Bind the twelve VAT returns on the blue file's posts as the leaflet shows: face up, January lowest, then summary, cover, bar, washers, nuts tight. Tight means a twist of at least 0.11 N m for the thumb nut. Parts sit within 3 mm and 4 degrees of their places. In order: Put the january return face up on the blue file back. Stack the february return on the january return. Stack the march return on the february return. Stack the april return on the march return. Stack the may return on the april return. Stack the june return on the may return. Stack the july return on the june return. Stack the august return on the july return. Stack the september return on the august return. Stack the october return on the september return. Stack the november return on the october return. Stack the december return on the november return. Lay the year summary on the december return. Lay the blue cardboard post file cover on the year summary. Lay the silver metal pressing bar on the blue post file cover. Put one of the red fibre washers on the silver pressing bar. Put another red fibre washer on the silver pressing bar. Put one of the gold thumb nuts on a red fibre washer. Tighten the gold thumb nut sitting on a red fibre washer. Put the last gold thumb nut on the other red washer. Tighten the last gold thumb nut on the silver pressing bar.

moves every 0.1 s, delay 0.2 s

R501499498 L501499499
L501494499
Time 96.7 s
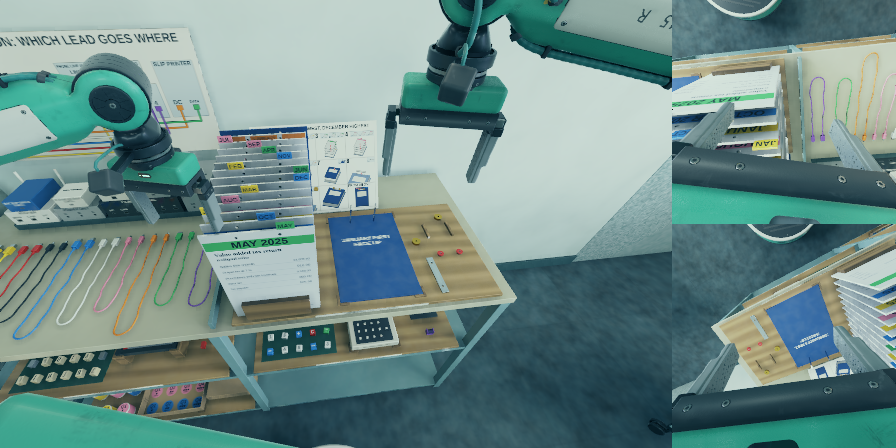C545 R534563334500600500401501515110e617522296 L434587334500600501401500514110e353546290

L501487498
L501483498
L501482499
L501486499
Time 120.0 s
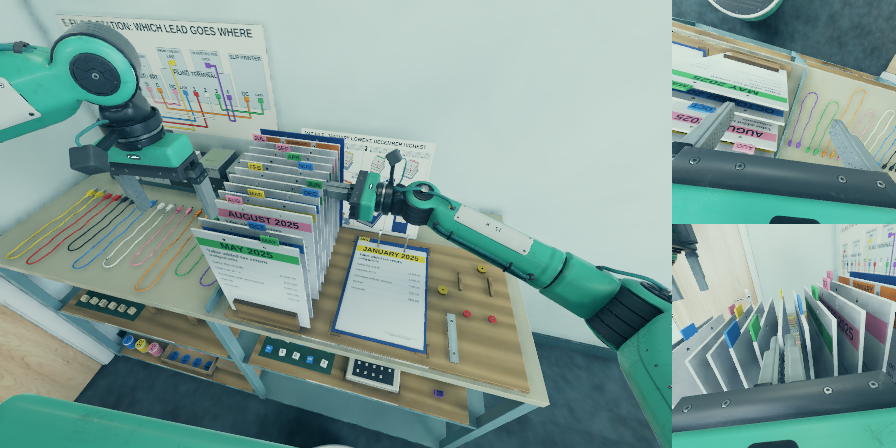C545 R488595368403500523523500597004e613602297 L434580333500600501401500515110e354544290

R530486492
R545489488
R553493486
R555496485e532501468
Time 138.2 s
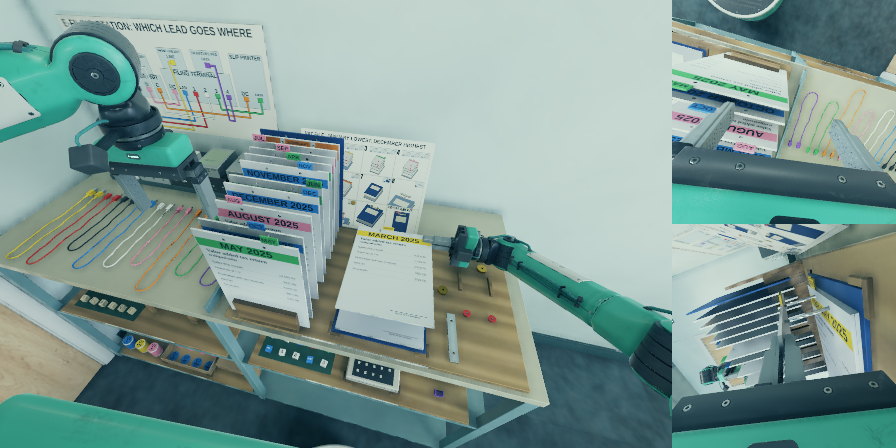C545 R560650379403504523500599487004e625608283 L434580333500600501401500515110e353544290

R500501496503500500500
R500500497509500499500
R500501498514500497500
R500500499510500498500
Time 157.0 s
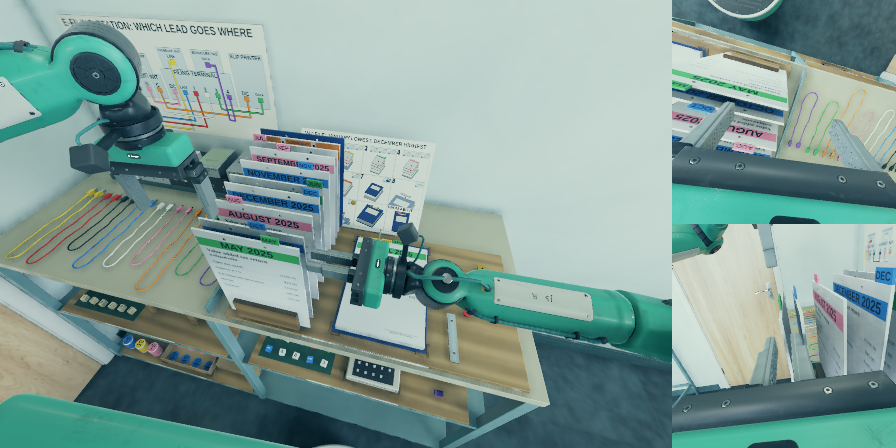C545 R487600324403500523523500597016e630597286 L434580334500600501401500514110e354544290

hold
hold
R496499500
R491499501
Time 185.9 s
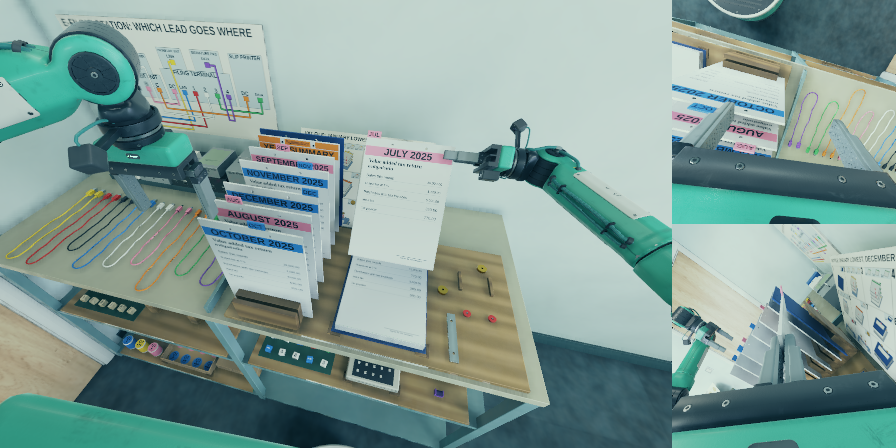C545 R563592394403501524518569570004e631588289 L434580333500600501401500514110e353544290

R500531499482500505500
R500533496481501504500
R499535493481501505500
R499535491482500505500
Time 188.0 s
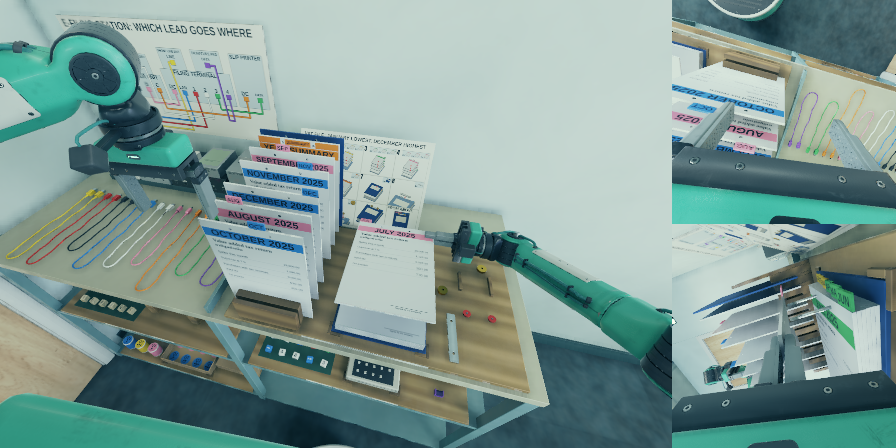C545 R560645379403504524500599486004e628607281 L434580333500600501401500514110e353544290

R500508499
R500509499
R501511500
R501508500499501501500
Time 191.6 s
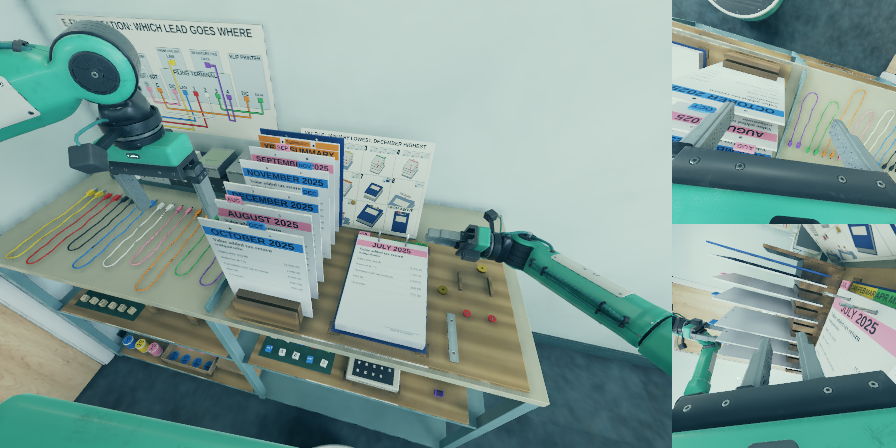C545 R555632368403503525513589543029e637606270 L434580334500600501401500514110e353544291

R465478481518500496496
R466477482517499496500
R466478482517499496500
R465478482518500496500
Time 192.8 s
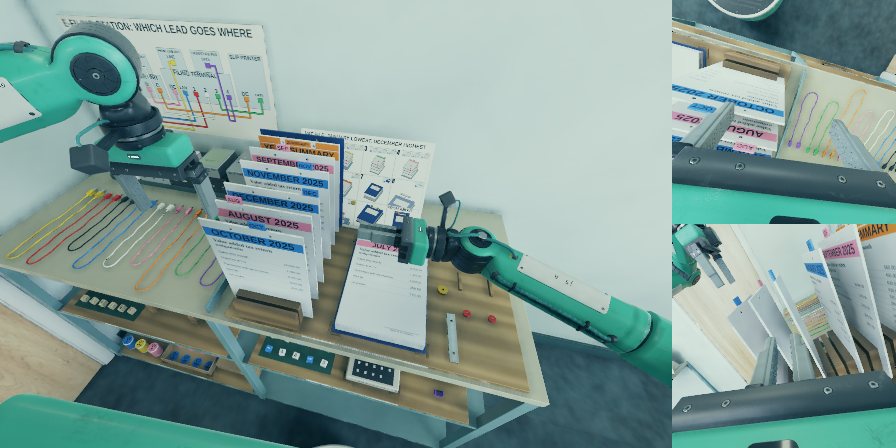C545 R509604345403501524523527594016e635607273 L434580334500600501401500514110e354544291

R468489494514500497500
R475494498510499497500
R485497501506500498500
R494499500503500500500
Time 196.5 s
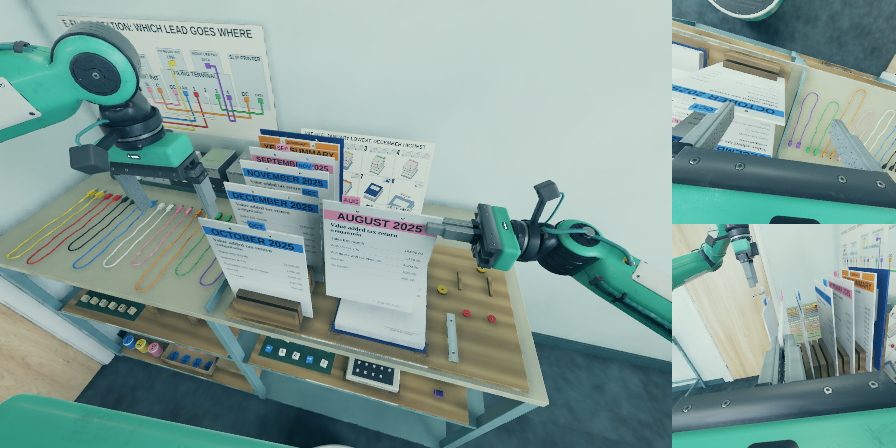C545 R540588334403501523523507597004e651596251 L434580334500600501401500514110e353544291

R516502535482501505500
R517505532482501505500
R516507530482501506500
R516511530482501505500
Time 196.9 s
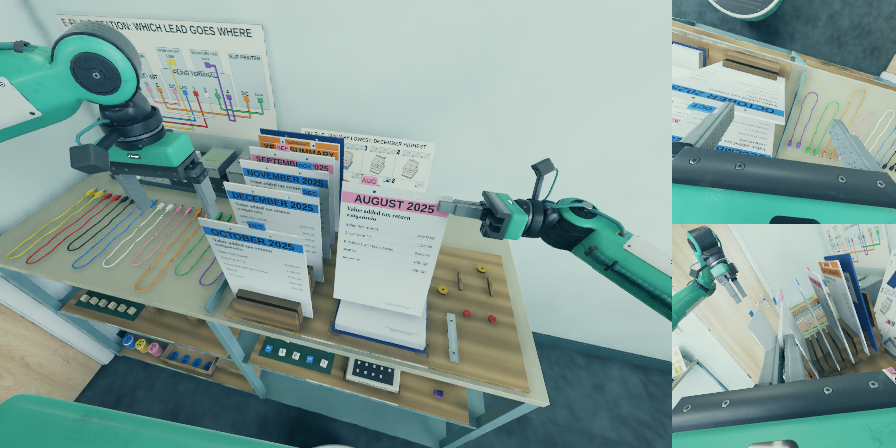C545 R548589349403501523522535591004e650594256 L434580334500600501401500515110e354544290

R514514529481501505500
R512516528481501505500
R510519526481501505500
R508522524482501505500
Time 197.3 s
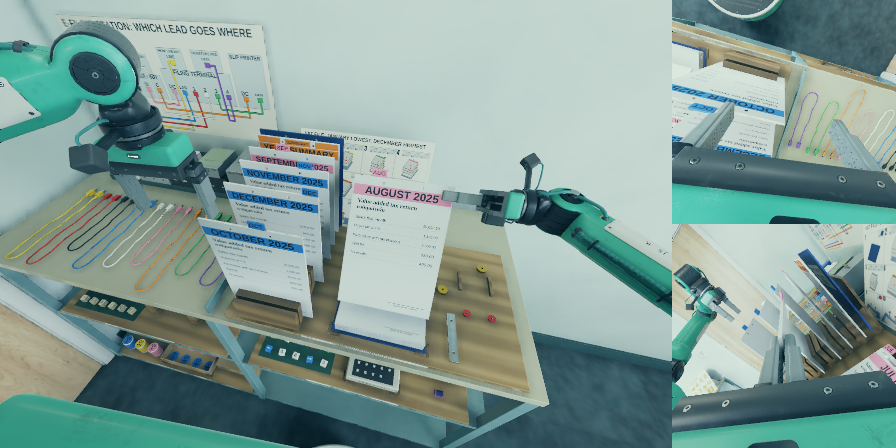C545 R555595363403501524520561577004e646594264 L434580334500600501401500515110e353544290

R507524521482501505500
R505526519481501505500
R504528517481501505500e487503517
R504530514481501505500e487505515
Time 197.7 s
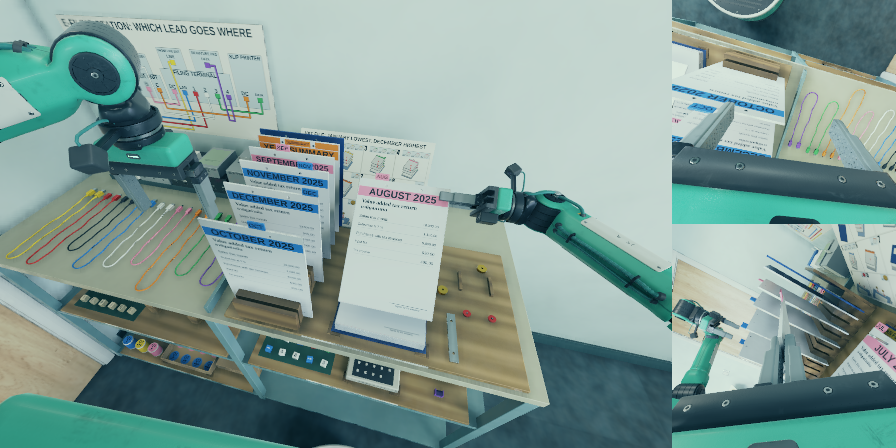C545 R558606373403502524515581557004e641596272 L434580333500600501401500515110e353544290

R504531511481501504500
R502533507481501504500
R502533505482501505500
R501534501481500505500
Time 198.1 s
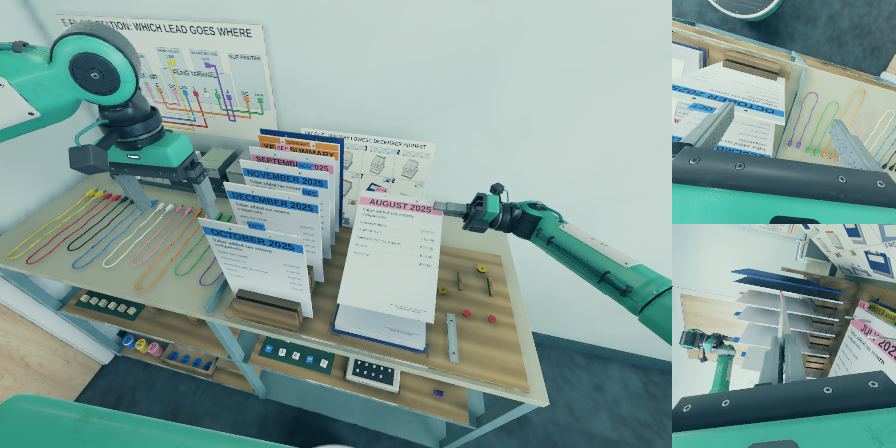C545 R560620380403503524510595531004e636599277 L434580333500600501401500515110e353544290

R500535498481500505500
R500534496482501505500
R500531496484501504500
R500522496488500503500
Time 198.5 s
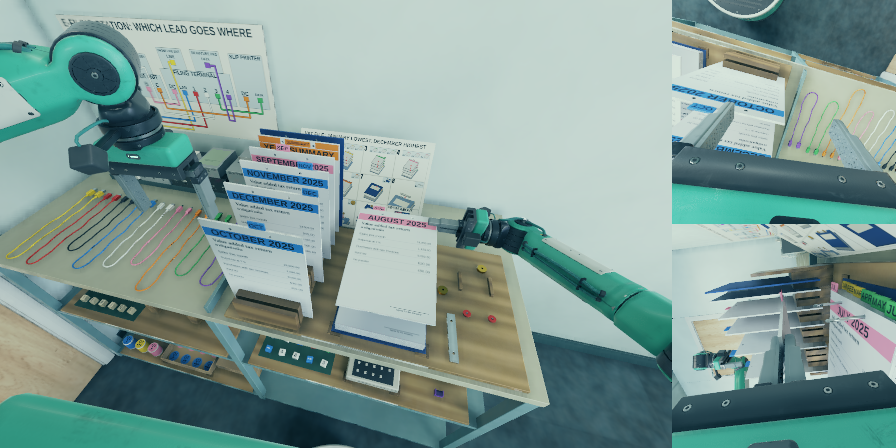C545 R560636380403503524504600503004e631604280 L434580333500600501401500515110e353544290

R499513497492500502500
R500505498
R500501498498500501500
hold
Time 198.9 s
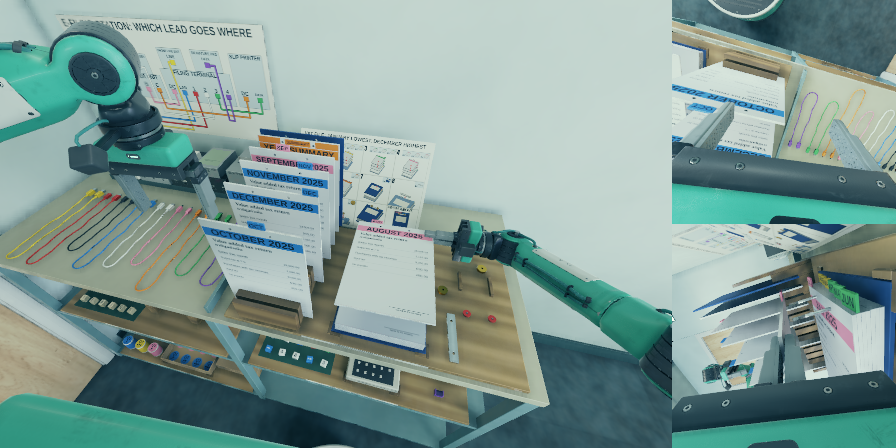C545 R560645379403504524501599487004e628607281 L434580333500600501401500514110e353544290

R500498499
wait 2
R500498499499500502500
R499497499
hold
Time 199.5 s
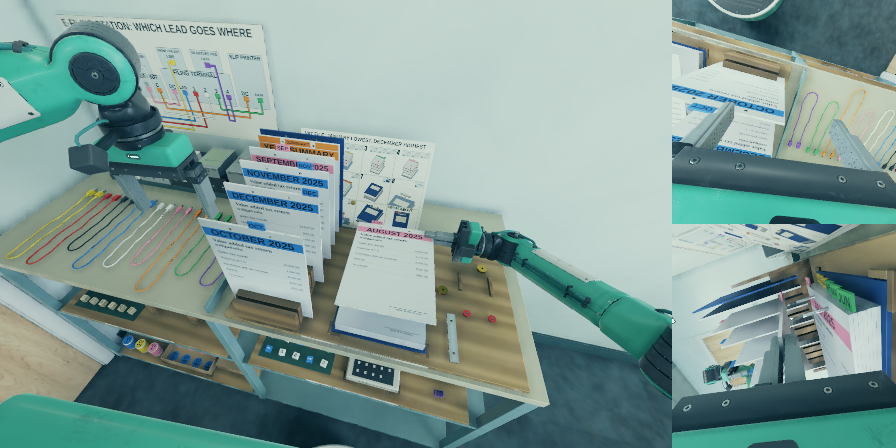C545 R560645379403504524501599487004e628607281 L434580333500600501401500514110e353544290

hold
hold
R501502499
R502505500
R501507500
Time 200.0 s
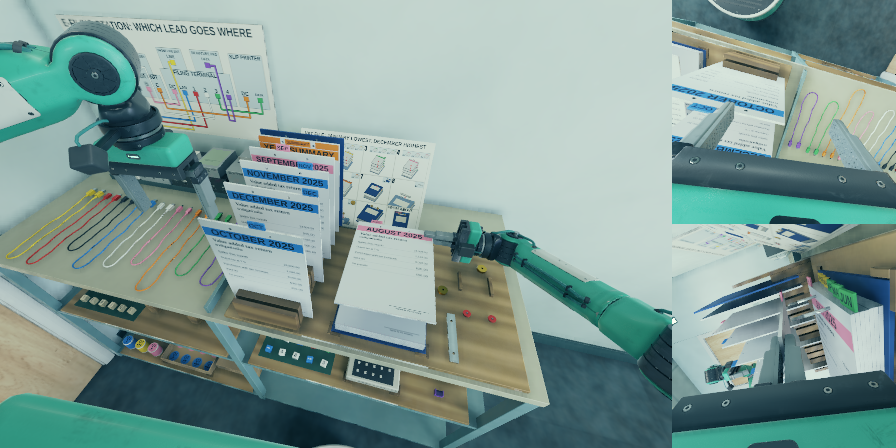C545 R560645379403503524500599486004e627608281 L434580333500600501401500515110e353544290

R500508500499501501500
R500509499
R501509500
R500508500
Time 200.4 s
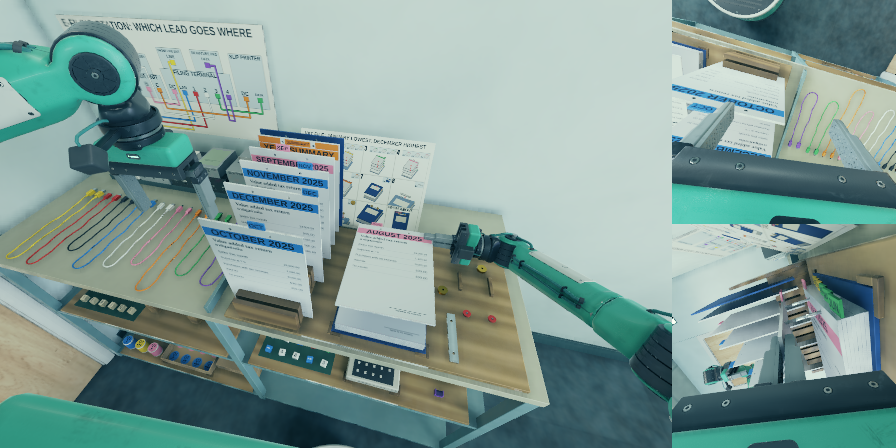C545 R560648380403503524499599486004e626609282 L434580333500600501401500514110e353544290

R500506500
R500503498501501500500
R500501497504501500500
R500501498509500499500
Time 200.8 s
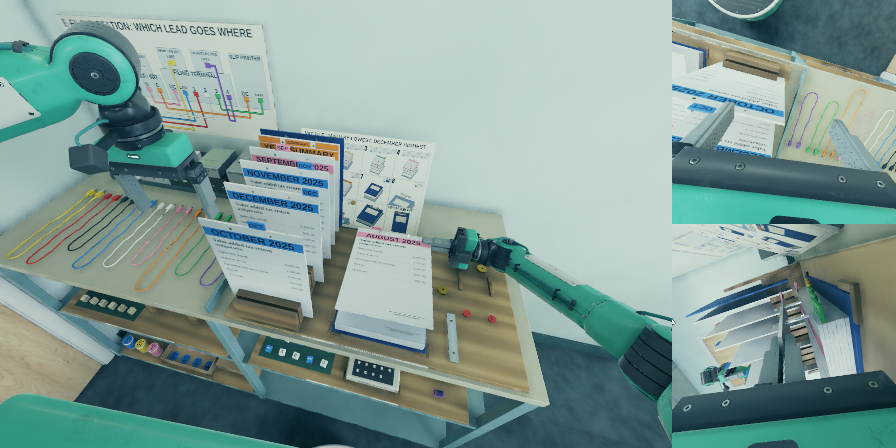C545 R560652380403503524499599486004e623611283 L434580333500600501401500514110e353544290

R500500499513500498500e496501503
R500500499510500498500
R500499499503500500500
hold
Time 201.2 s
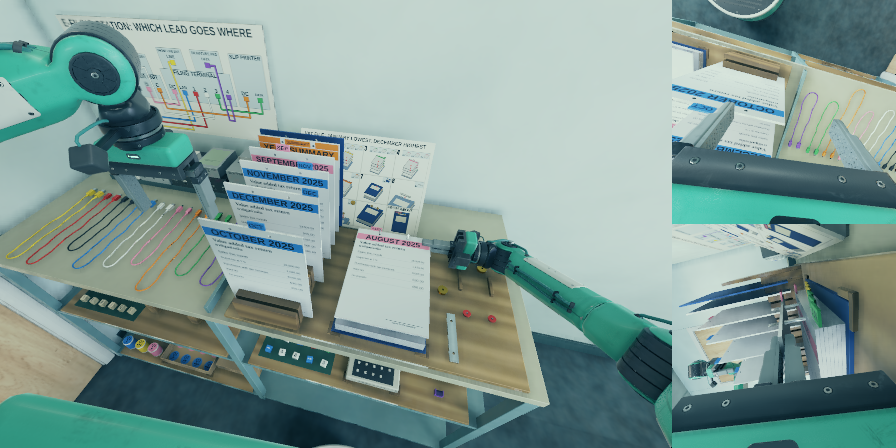C545 R560653379403503525502600499004e623612282 L434580333500600501401500515110e353544290

R500498499
R500498499500500500533
hold
hold
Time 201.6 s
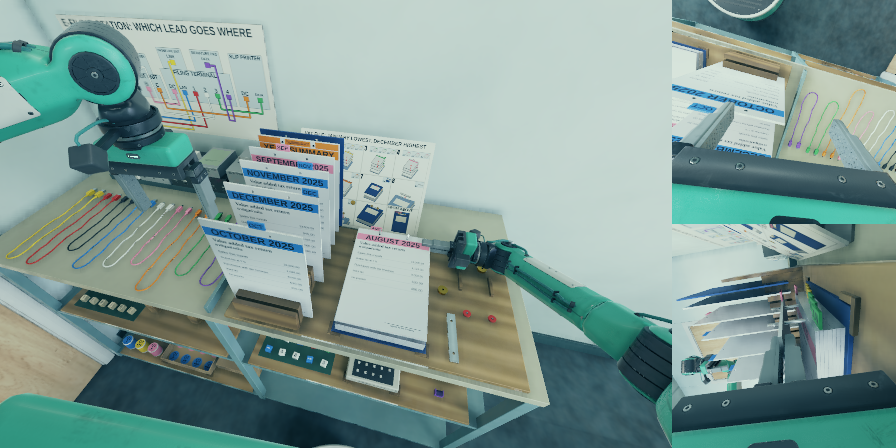C545 R560653379403503525503600503004e623612283 L434580333500600501401500515110e353544290

hold
R501499499
R504499498
R509499496
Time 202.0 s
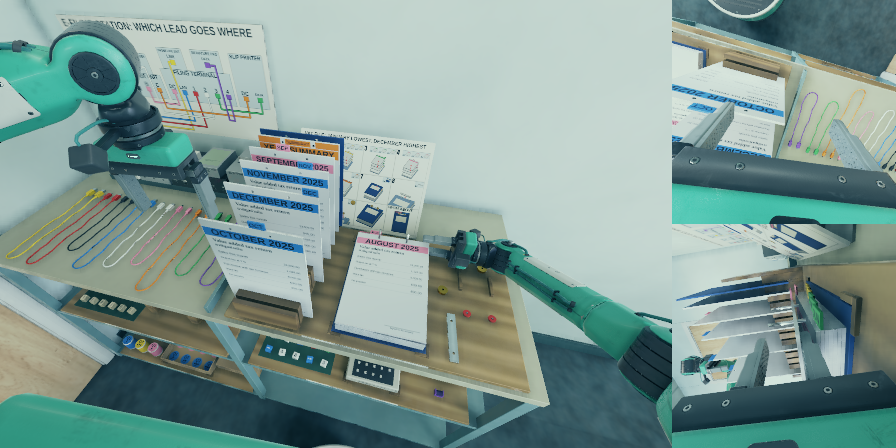C545 R560653380403503524504600503037e623612283 L434580333500600501401500515110e353544290

R515499495
R519498494
R517498494
R513498496501500500496
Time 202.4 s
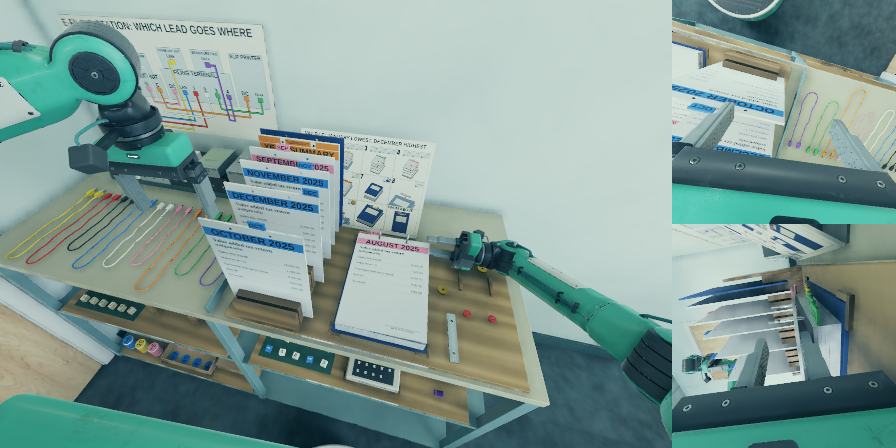C545 R564653379403503525503600502037e625611282 L434580333500600501401500515110e354544290

R507494497502500500500
R503487498504500499490
R501476498508500498500
R500467498512500497500
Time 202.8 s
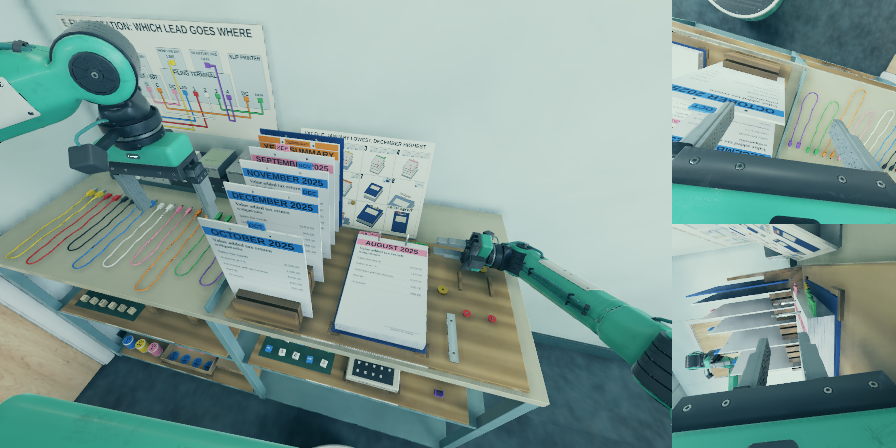C545 R569652377403502525503600504033e627610280 L434580333500600501401500514110e353544290

R490466499515500496500
R480470501517499496497
R473474501518499496500
R470475502518500496500
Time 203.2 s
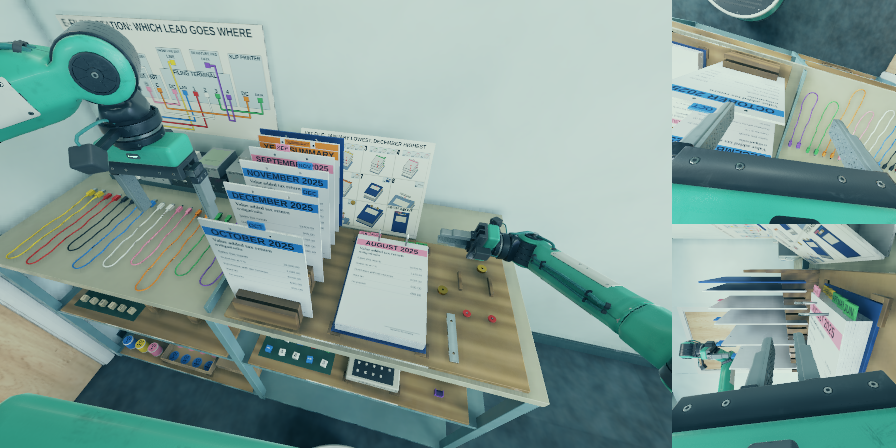C545 R568640377403503525508598520023e632606277 L434580333500600501401500515110e353544290

R470475502518500496500
R471475502518500496500
R470475501518500496500
R470475501517499496500
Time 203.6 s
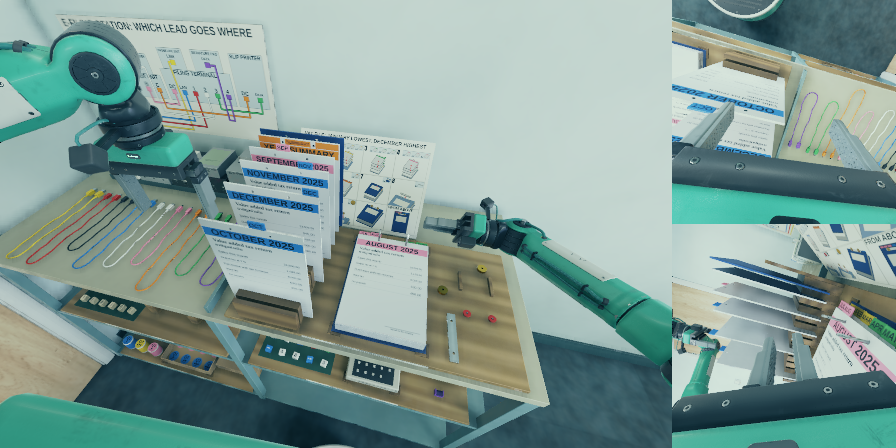C545 R555629378403502525513588546020e632606278 L434580333500600501401500514110e353544290

R470475502517499496500e493495512
R471476502518500496497e492496512
R471476502518500496500e490499511
R470475502517500496500
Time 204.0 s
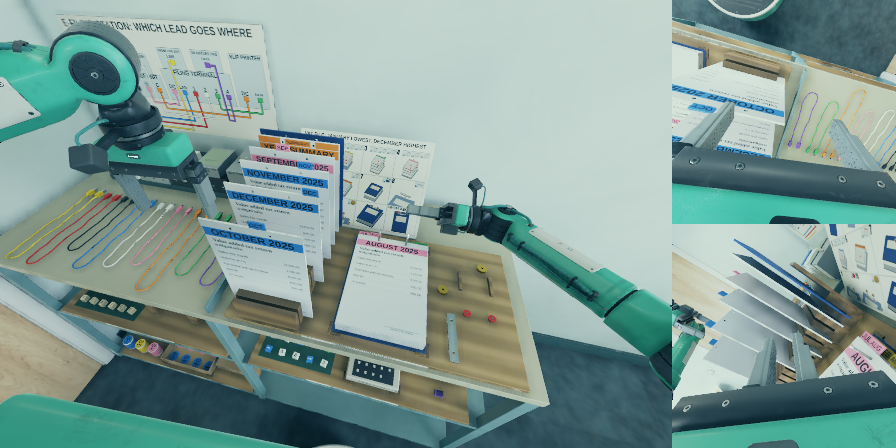C545 R542619380403501524518571568020e630605281 L434580333500600501401500515110e353544290

R470475502517500495500
R471475502518500496500
R471475501518499496500
R470475501518499496500
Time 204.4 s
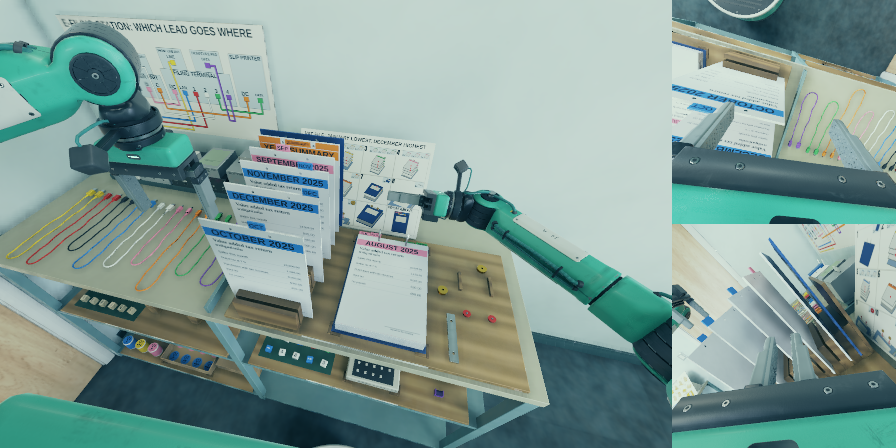C545 R529609381403501524522549584017e626604286 L434580333500600501401500514110e353544290

R471475501518500496500
R471477502517500496500
R470481503516500496500
R470486504514500497500
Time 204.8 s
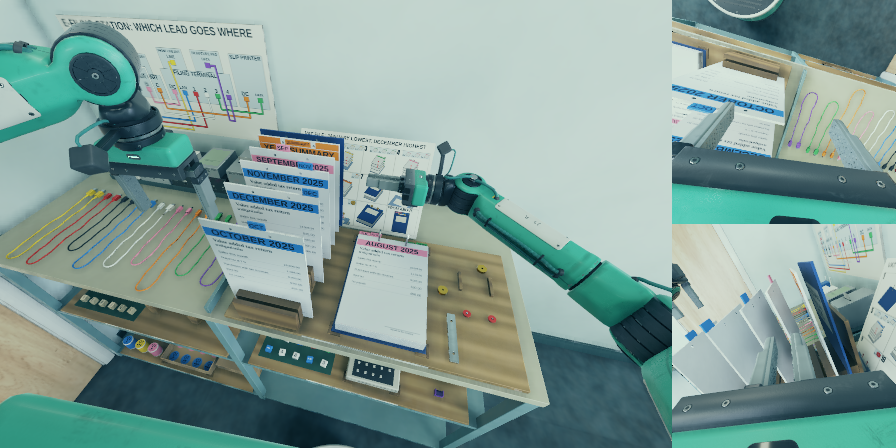C545 R516598382403501523523523595017e620603292 L434580333500600501401500514110e354544290

R477493503510500498500
R485497502506500498500
R493499500
R499499499
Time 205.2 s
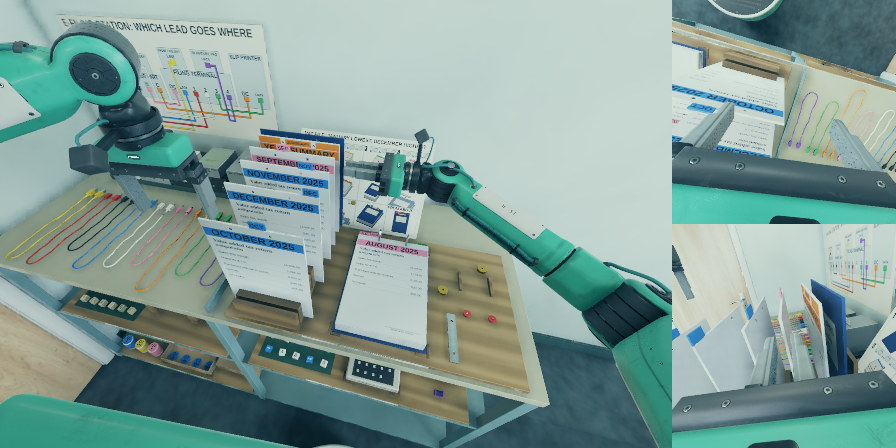C545 R504593384403500523523502597017e613603298 L434580333500600501401500514110e354544290

hold
hold
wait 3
R502499498
hold
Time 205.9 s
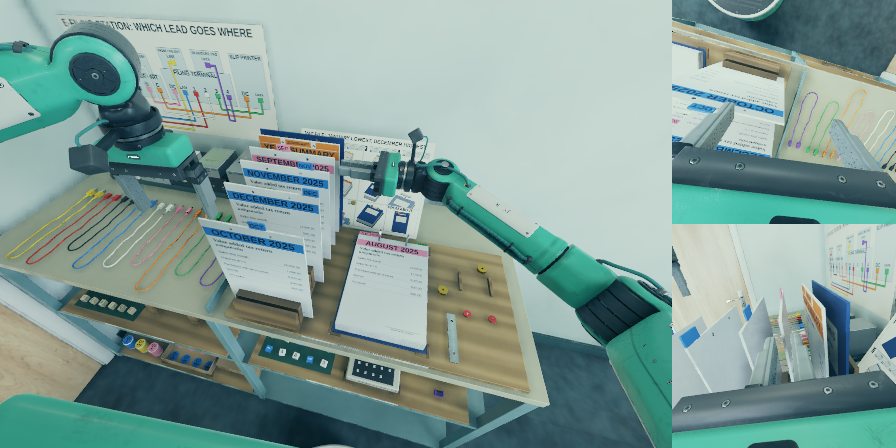C545 R501593385403501523523500597017e611602299 L434580333500600501401500515110e354544290

hold
hold
R497499500
R492499501
R485499502
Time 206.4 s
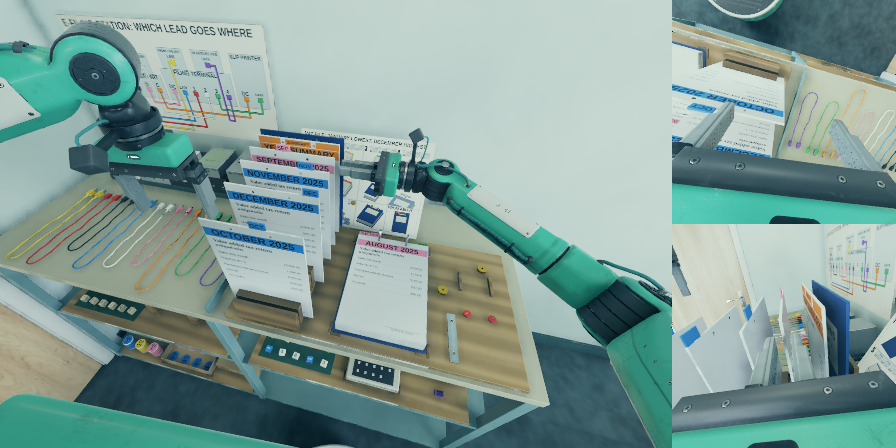C545 R502593384403501523523500597017e611602298 L434580333500600501401500515110e354544290

R481499503
R484499503
R489499501
R495499500
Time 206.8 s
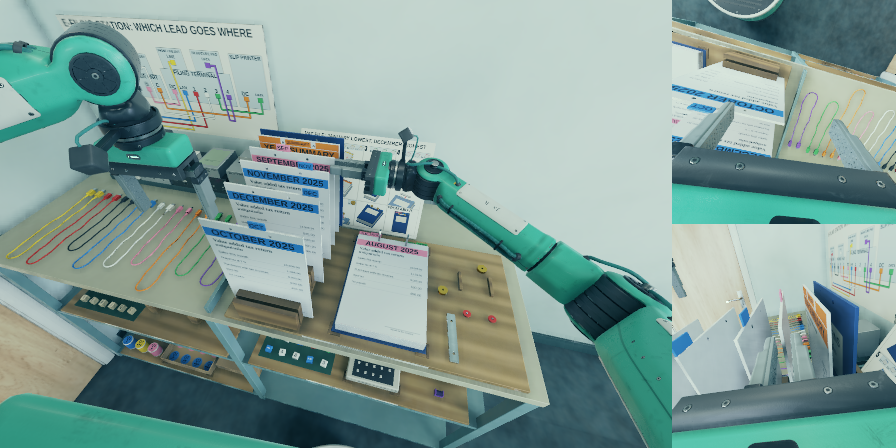C545 R496593386403501523523500597017e607602301 L434580333500600501401500514110e354544290

hold
hold
R501499498501500500484
hold
